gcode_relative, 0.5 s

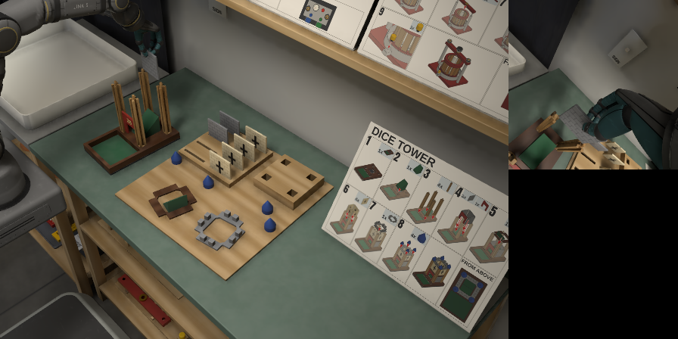R 560 33 276, -10 3 -100, 100 0 -10, 2, tips 13 32 104, 18 47 103, 3 46 101. Base. Camera -201 -1159 1119, 51 53 -68, 71 -70 0

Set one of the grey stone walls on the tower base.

G91 G1 X-0.8 Y-0.3 Z-12.2 A-0.6 B-0.1 C1.4 S0.0
